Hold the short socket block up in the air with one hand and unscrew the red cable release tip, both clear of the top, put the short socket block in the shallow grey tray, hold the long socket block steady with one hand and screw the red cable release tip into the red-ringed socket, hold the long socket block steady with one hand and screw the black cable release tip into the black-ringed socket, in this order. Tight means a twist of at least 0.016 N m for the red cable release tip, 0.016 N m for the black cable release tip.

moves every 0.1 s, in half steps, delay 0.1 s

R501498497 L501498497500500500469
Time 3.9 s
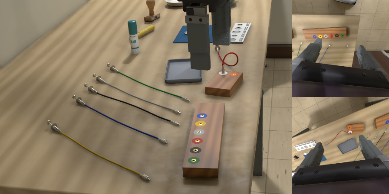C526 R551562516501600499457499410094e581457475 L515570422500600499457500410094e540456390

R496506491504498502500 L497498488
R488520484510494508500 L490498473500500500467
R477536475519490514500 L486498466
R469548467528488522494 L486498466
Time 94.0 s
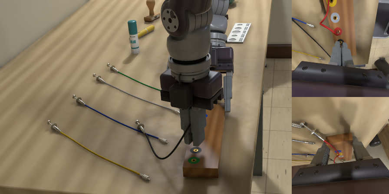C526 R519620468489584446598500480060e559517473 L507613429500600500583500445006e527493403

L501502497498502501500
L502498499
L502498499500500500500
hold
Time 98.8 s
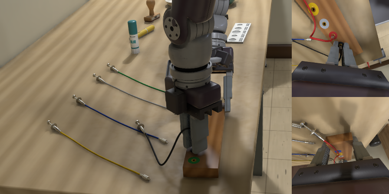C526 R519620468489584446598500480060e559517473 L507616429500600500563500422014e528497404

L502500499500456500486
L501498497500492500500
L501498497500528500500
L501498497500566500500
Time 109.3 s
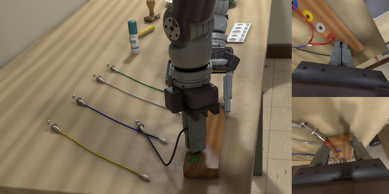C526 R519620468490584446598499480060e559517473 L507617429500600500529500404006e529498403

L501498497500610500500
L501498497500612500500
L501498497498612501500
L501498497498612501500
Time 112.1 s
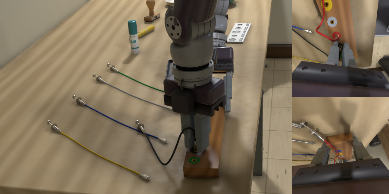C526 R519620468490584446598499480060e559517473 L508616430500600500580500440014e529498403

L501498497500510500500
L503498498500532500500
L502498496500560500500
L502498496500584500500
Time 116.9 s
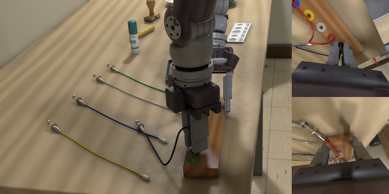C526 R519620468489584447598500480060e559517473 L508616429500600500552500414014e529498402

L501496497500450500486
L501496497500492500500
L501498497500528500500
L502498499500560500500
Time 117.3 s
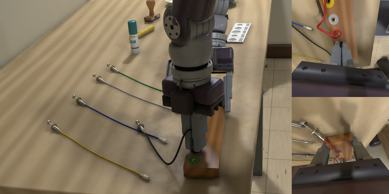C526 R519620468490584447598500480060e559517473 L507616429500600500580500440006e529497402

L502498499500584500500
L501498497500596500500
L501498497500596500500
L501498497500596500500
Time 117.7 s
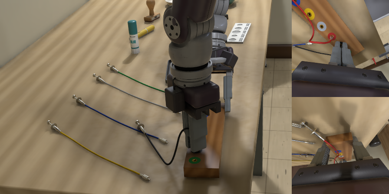C526 R519620468490584447598500480060e559517473 L508616429500600500536500407006e529498402

L501498497498596501500
L501498497499596503500
L501498497500596500500
L501498497500596500500
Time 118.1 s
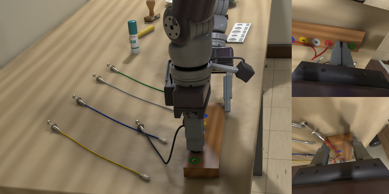C526 R519620468490584447598500480060e559517473 L507616429500600500466500406006e529498402

L501498497498594501500
L501498497498574501500
L501498497500548500500
L501498497500524500500
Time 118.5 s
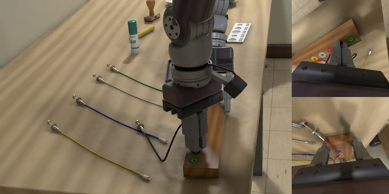C526 R519620468489584447598500480060e559517473 L507616429500600500416500446006e529498402

hold
L502498499500502500500
hold
hold
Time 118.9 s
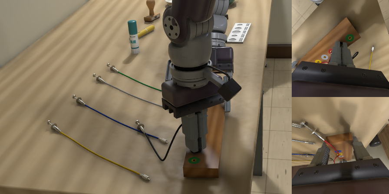C526 R519620468489584447598500480060e559517473 L508616429500600500410500456006e529498402

hold
hold
L501498497
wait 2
L501498497501506502500
L501498497501512502500
L501498497500514500500
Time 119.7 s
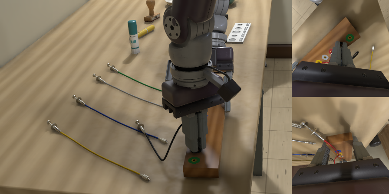C526 R519620468489584447598500480060e559517473 L507616429500600500409500458006e529498402

L501498497500512500500
Re498504501 L501498497500510500500e494498506
hold
L502498499500504500500
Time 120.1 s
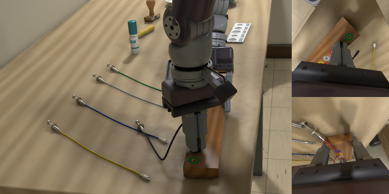C526 R519620468489584447598499480060e559517473 L508616429500600500406500466006e528497403

L502498499500506500500
L501498497500506500500
L501498497500500500500
hold
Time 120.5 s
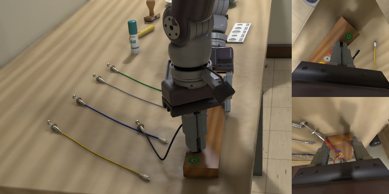C526 R519620468489584447598499480060e559517473 L507616429500600500405500469006e528497403

hold
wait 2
L502498499500514500500
L502498499500528500500
L501498497500522500500
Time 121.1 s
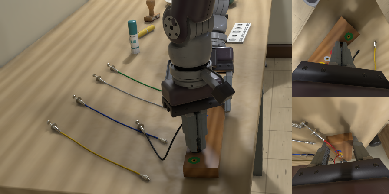C526 R519620468489584447598500480060e559517473 L507616429500600500404500472006e528497403

hold
hold
R501498497500500500520 L501498497500500500510
hold
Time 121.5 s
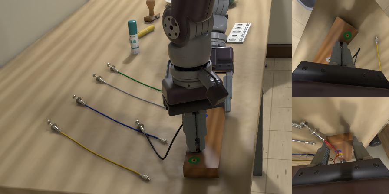C526 R519620468489584447598499480060e559517473 L507616429500600500402500481006e528497403

hold
hold
R502494499 L502496499
R503478505 L502482499
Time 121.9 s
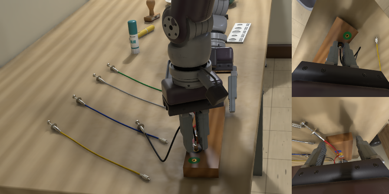C526 R519620468490584447598499480080e559517473 L507616429500600500402500481016e528497403

R504458509 L502466496501500502507
R506442517 L502450496
R509432525 L502438496500500500528
R511422536 L504422495
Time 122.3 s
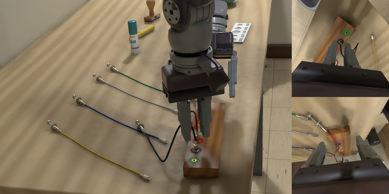C526 R520611471489584447598500480080e559510475 L508608429500600500402500481038e529491402

R512420540 L509414487499500498517
R510436534 L516420478
R507458522 L522434472500500500507
R504478509 L519452474
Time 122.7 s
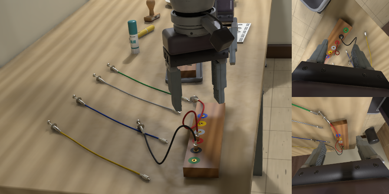C526 R521597479489584447598500480080e562498478 L510592426500600500402500481070e532475399

L513470482
L507486488
hold
L501498497
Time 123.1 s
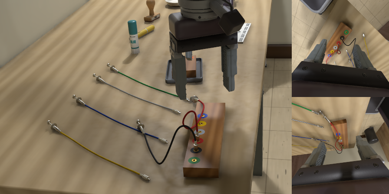C526 R522595480489584446598499480080e563496479 L512586423500600500402500481070e534468396

hold
hold
hold
hold
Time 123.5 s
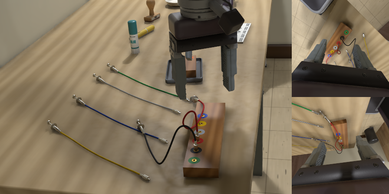C526 R522595480489584446598499480080e563496479 L512586423500600500402500481070e534468396

hold
hold
hold
hold
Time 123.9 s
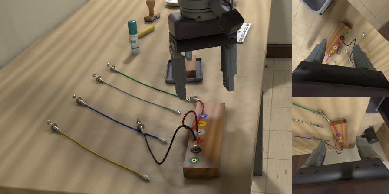C526 R521595480489584446598499480080e563496479 L512586423500600500402500481070e534468396

done
